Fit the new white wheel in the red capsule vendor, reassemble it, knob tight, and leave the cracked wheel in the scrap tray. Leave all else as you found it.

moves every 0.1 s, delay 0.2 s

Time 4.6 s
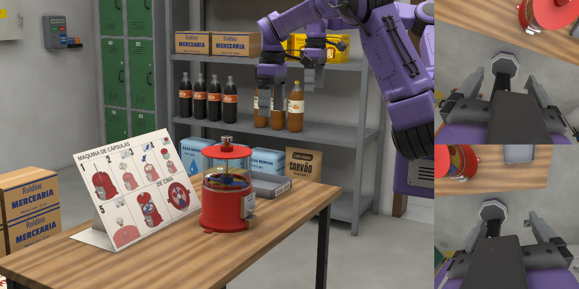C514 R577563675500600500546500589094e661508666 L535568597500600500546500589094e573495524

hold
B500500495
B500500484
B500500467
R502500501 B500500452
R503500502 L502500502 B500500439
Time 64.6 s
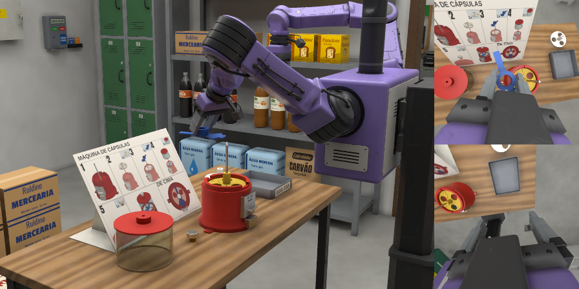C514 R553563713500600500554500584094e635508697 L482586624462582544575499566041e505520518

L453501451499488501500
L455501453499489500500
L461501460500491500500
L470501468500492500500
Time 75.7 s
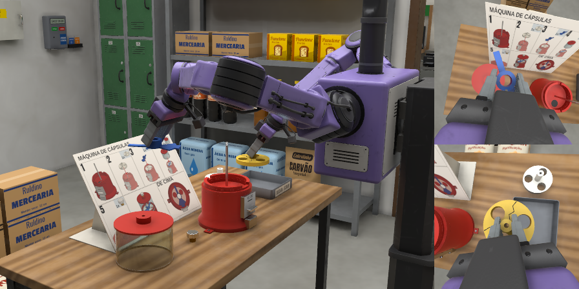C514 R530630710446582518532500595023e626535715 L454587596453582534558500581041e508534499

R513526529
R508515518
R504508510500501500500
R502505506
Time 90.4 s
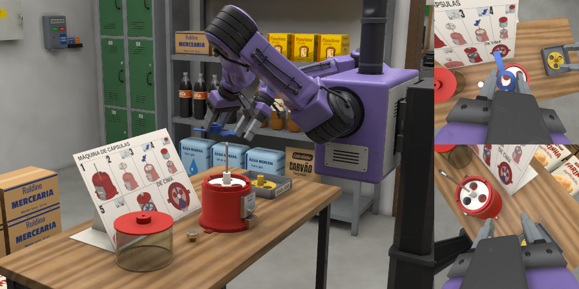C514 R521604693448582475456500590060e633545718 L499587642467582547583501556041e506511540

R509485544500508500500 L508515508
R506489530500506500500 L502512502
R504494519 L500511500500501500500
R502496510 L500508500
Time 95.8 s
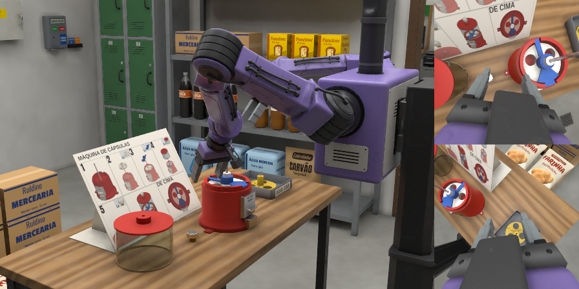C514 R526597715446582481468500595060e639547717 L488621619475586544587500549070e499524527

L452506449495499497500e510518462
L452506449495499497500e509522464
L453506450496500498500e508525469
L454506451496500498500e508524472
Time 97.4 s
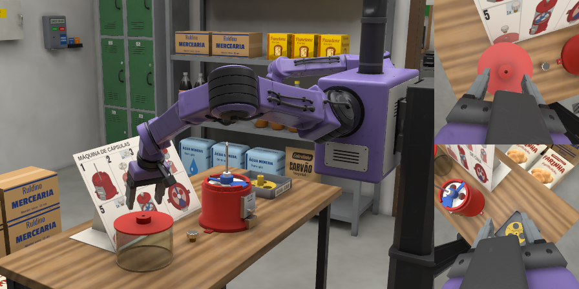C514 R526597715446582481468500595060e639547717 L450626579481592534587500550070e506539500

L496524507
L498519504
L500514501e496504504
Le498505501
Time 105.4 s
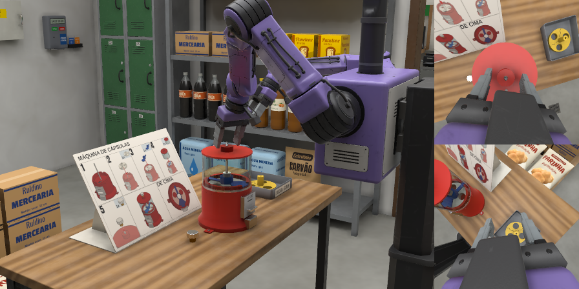C514 R526597715446582481468500595060e639547717 L506601647481592534587500550061e516504559

L476483463494483496500e500495471
L468488453494483496500e497498464
L462494447495484495500e494502461
L460499445495483495500e495503464
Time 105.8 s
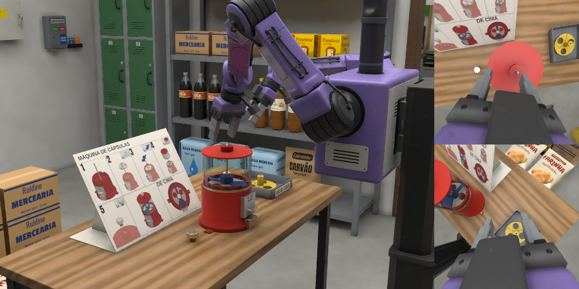C514 R526597715445582481468500595060e639547717 L500594638479594526578500562061e518502552

L462507448495482495500e495505472
L467517453494480494500e494506483
L474530462494479493500e492508497
L480542470495479493500e488509510
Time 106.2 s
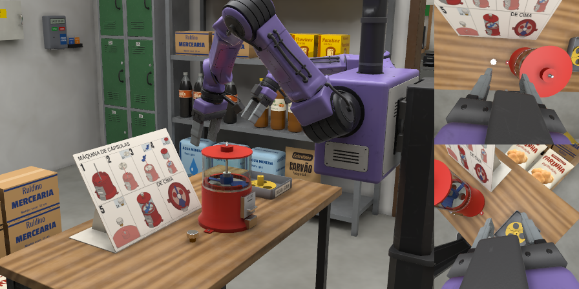C514 R526597715446582481468500595060e639547717 L485595618481597516561499579061e515503537

L487553481495479493500e485512523
L494560489496480494500e482516531
L499564495497481494500
L501564498498482494500
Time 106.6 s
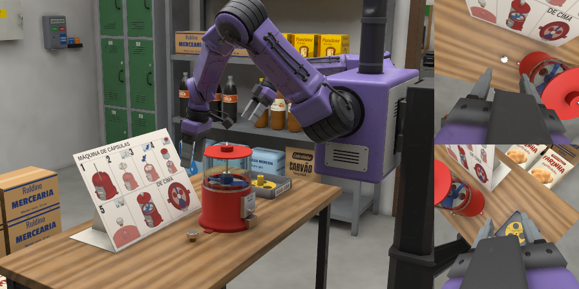C514 R526597715446582481468500595060e639547717 L480610610487599506542500591061e512506540

L502565499499482494500
L502564499499483494500e479535532
L502558499499485494500
L501548500500487495500
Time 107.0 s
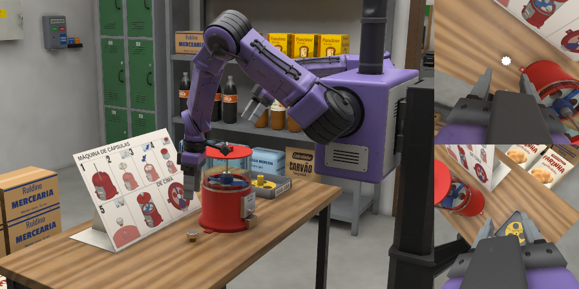C514 R526597715446582481468500595060e639547717 L480633609494600501520500598061e505514554

L501533500501491497500
L501519500501495498500
hold
L501502500500499500500
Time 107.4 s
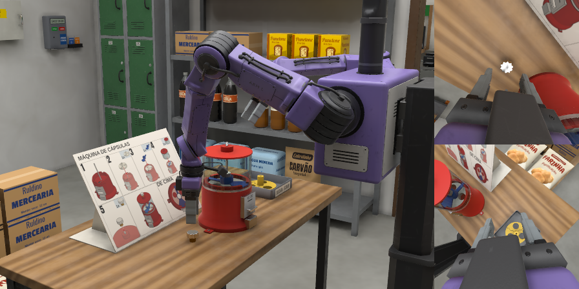C514 R526597715446582481468500595060e639547717 L481650609500600500505500600061e499527562

hold
hold
hold
L500506500
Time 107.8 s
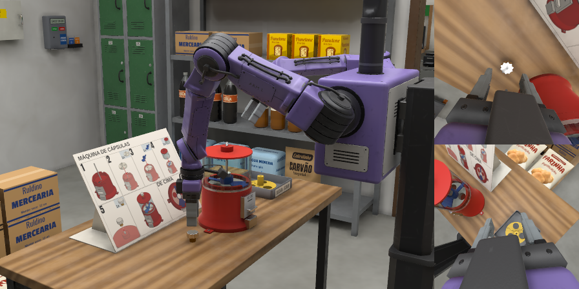C514 R526597715446582481468500595060e639547717 L481650609500600500504500600061e499527563

L499512500
L499519500
L499522500500499500500
L500524500
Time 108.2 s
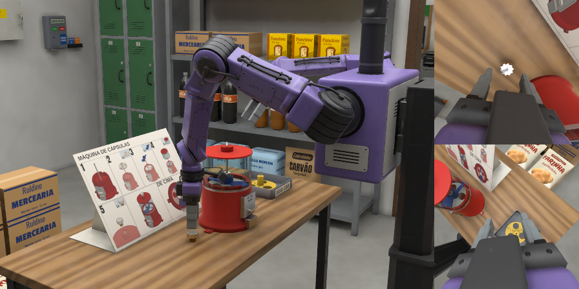C514 R526597715446582481468500595060e639547717 L480654609500600500504500600061e498530564

L500522500
L500519500e495516504
L500514500e496512502
L500509500e498507501
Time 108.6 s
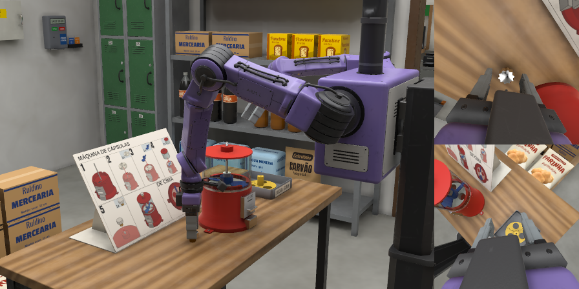C514 R526597715446582481468500595060e639547717 L481661609500600500503500600061e497534567

hold
hold
L500499500500500500460
L500499500500500500460
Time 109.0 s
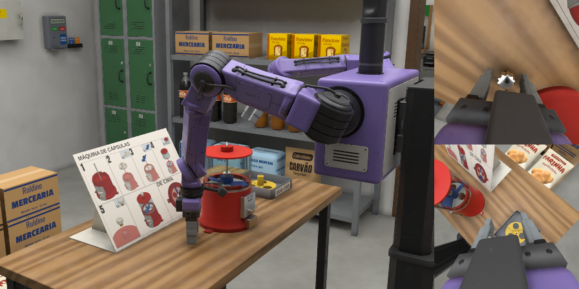C514 R526597715446582481468500595060e639547717 L480664609500600500503500600061e496537568

L500500500500500500460
L500500500500500500466
hold
hold
L500490500
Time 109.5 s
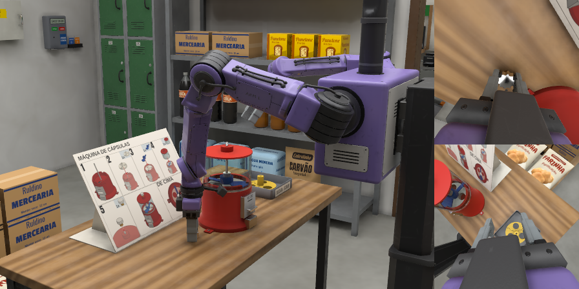C514 R526597715446582481468500595060e639547717 L480664609500600500503500600033e496537568

L500479500
L500461500
L501448499
L500438500e512461472
L501435500e514462469
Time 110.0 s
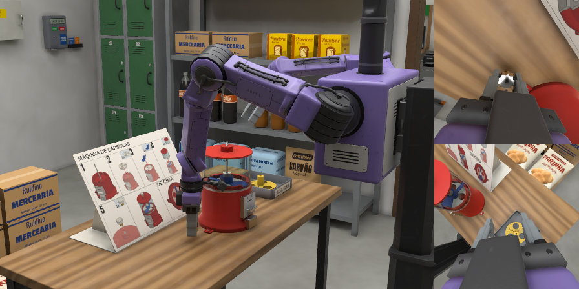C514 R526597715446582481468500595060e639547717 L480658609500600500503500600033e497532566

L500433500500499499500e515465469
L500433500e518467471
L502433502e520470474
L504434505e521473478
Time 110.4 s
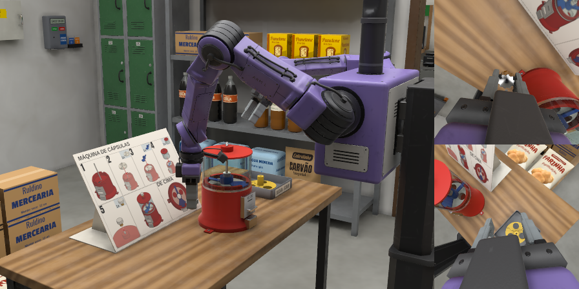C514 R526597715446582481468500595060e639547717 L480632609500600500503500600033e504515553

L509436513499499500500e521476487
L515441522
L522450533
L528459542
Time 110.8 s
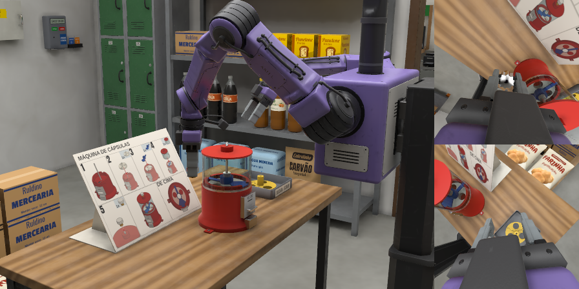C514 R526597715446582481468500595060e639547717 L482612611500600500502500600033e509508548

L533468549e517491529
L535475552500499499500e515495533
L536481553e514499536
L534485551e515501537
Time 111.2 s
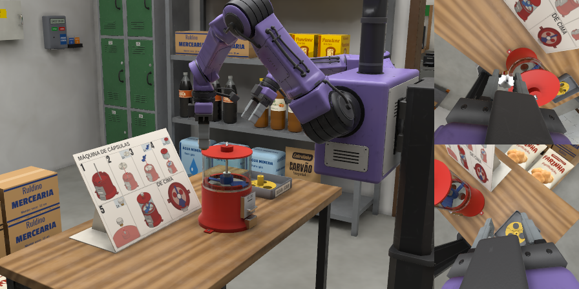C514 R526597715446582481468500595060e639547717 L491596624499600499501501600033e517503554

L529495543501500500500e512504532
L522504532
L512511518501499500500
L504511507
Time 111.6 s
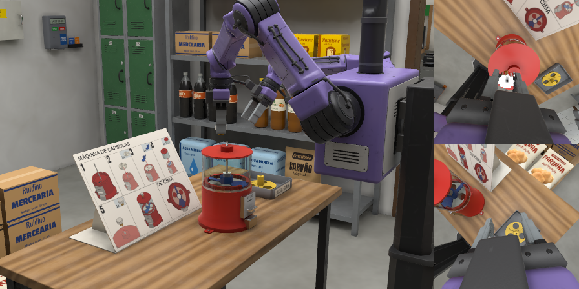C514 R526597715446582481468500595060e639547717 L503590642500600499500501600033e522503567

L500511501
L500510499
L500507499
hold
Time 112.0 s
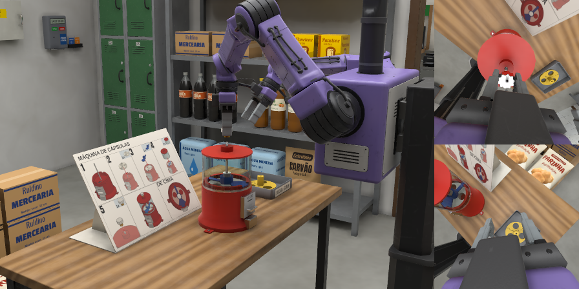C514 R526597715446582481468500595060e639547717 L506594646500600500500500600033e523505572

hold
hold
hold
L500502500
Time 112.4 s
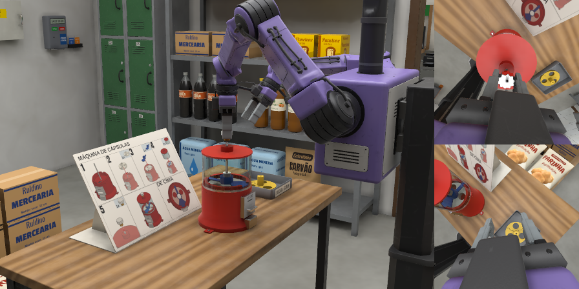C514 R526597715446582481468500595060e639547717 L506596646500600500500500600033e522505572

L500505500
L500508500
L500508500
L500507500
L500506499
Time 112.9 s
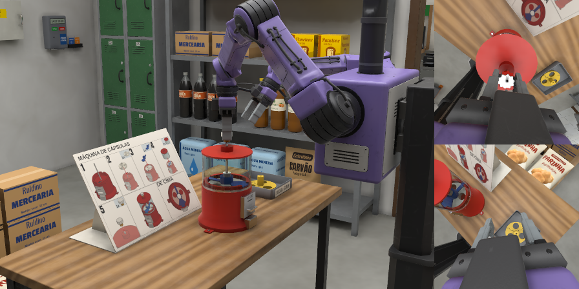C514 R526597715446582481468500595060e639547717 L506597646500600500500500600033e522505573

hold
hold
hold
L500502500500523500500
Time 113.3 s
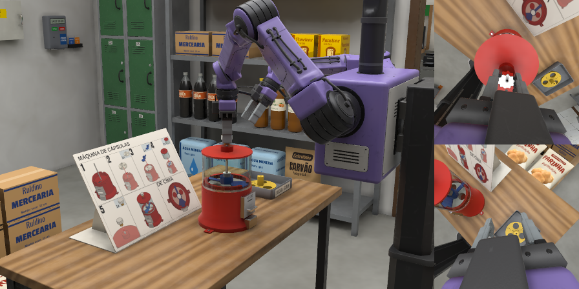C514 R526597715445582481468500595060e639547717 L506599646500600500500500600033e522506573

L500502500500546500500e478512490
L500502500500563500500
L500502500500566500500
L500502500500567500500e473521488
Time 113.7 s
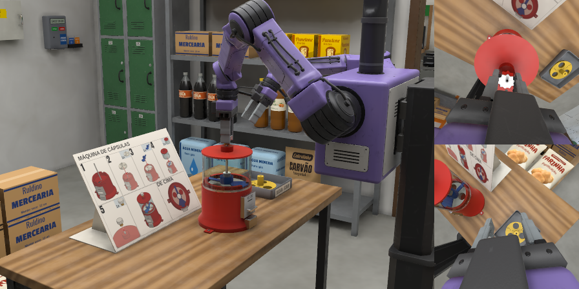C514 R526597715445582481468500595060e639547717 L506599646500600500532500595033e519507572

L500502500500567500500
L500502500500567500500
L500502500500567500500e477525491
L500502500500567500500
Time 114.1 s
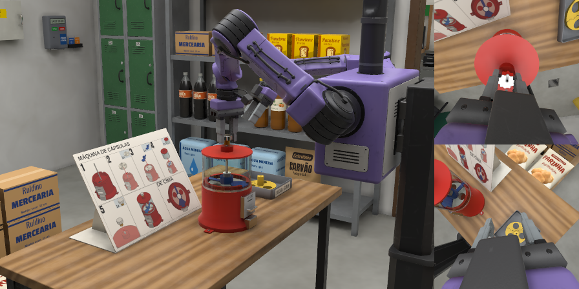C514 R526597715446582481468500595060e639547717 L506600646500600500591500542033e510514568

L500502500500567500500
L500502500500567500500e481526494
L500502500500567500500
L500502500500567500500e484528496
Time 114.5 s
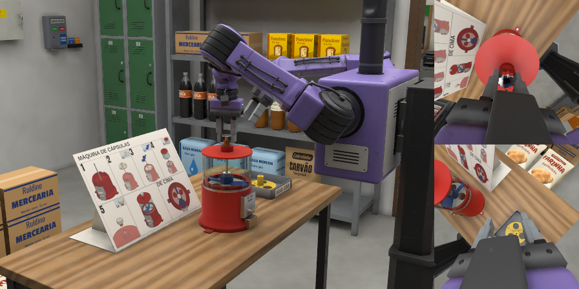C514 R526597715445582481468500595060e639547717 L506600646500600500588500453033e501524565

L500502500500567500500
L500501500500567500500e488527498
L500501500500567500500
L500501500500567500500e490527499
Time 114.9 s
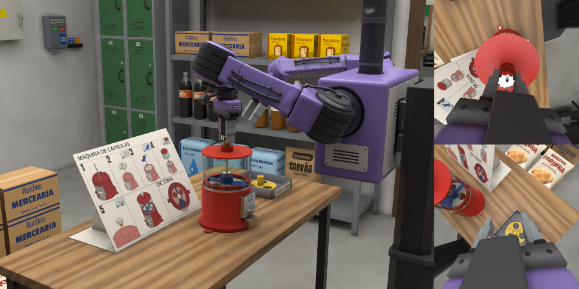C514 R526597715446582481468500595060e639547717 L506600646500600500536500407033e497531564

L500501500500567500500
L500501500500567500500e493526501
L500501500500567500500
L500501499500567500500e495527502
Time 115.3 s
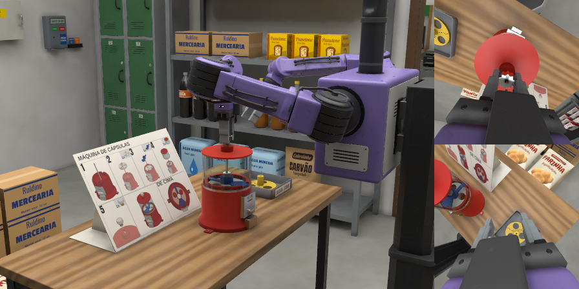C514 R526597715446582481468500595060e639547717 L506600646500600500447500415033e493542563

L500501499500563500500
L500501499500544500500
L500501499500523500500
hold
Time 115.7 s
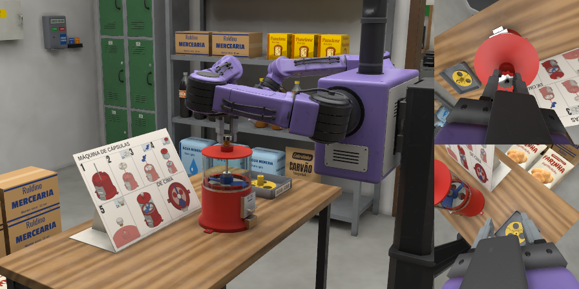C514 R526597715446582481468500595060e639547717 L506600646500600500405500468033e492549563

hold
hold
L500501499500500500514
hold
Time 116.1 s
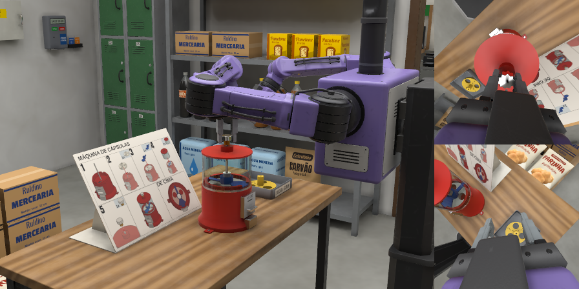C514 R526597715445582481468500595060e639547717 L506600646500600500402500480033e491550564

hold
L500500500
L500500500500496500500
L500500500500478500500
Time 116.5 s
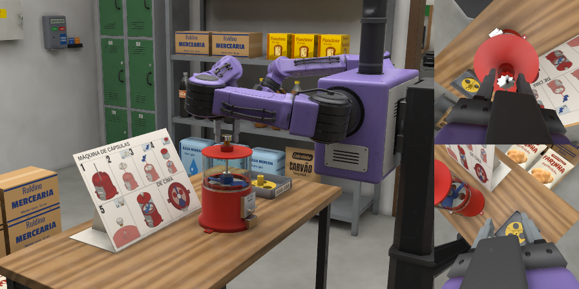C514 R526597715446582481468500595060e639547717 L506600646500600500402500480047e491551563

L500500500500458500500e502486500
L500499500500443500500
L501499500500438500500e504480500
L500499500500438500500
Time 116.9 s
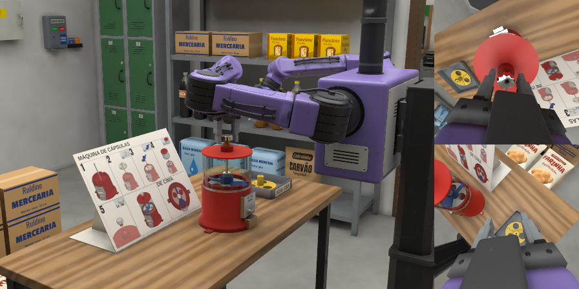C514 R526597715446582481468500595060e639547717 L506600646500600500413500450047e492548563

L500500500500438500500
L500500500500438500500e507477501
L500499500500437500500
L500499500500437500500e508479501
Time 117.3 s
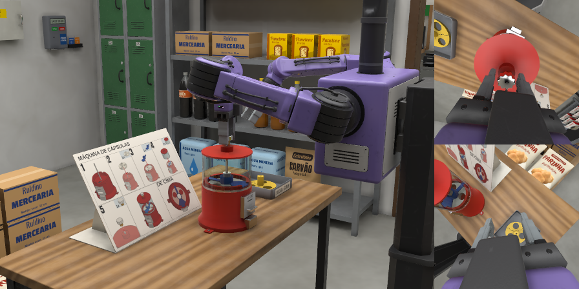C514 R526597715446582481468500595060e639547717 L506600646500600500482500402047e494538563

L500499500500437500500
L500500499500438500500
L500500499500438500500e512478503
L500499500500438500500
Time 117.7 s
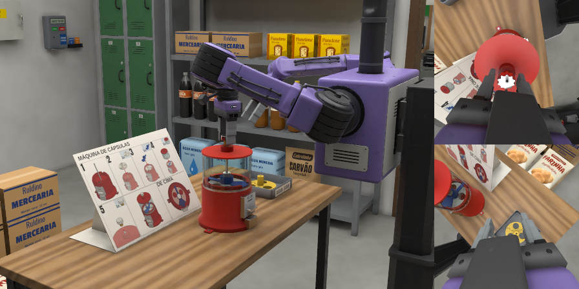C514 R526597715446582481468500595060e639547717 L506600646500600500548500412047e496532564

L500499500500437500500
L500499500500437500500e516478505
L500500500500438500500
L500500500500438500500
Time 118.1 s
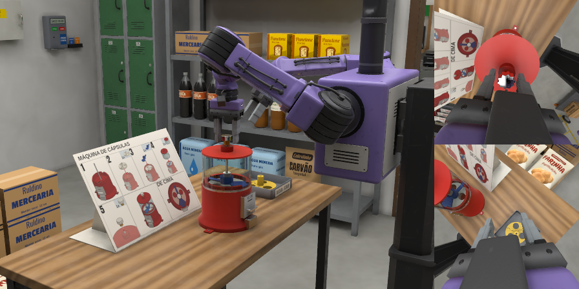C514 R526597715446582481468500595060e639547717 L506600646500600500596500471047e502524565

L500499500500438500500e519479507
L500499500500438500500
L500499500500438500500
L500499500500437500500e523482509
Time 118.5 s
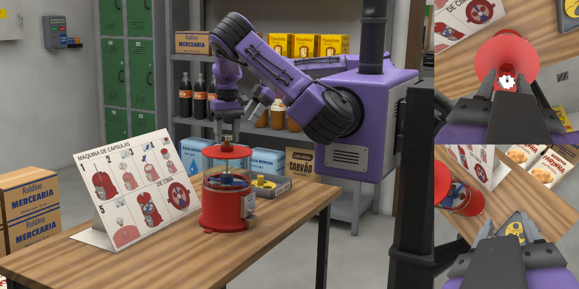C514 R526597715446582481468500595060e639547717 L506600646500600500584500554047e510514568

L500499500501437500500
L500500499501438500500
L500500499500438500500
L500500499500438500500e527488513
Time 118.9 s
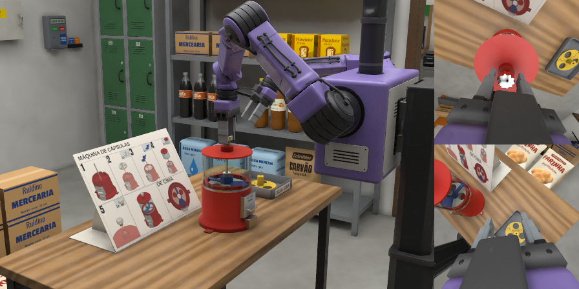C514 R526597715446582481468500595060e639547717 L506600646500600500531500595047e516509571

L500499500500441500500
L500500500500459500500
hold
L499500500500495500500
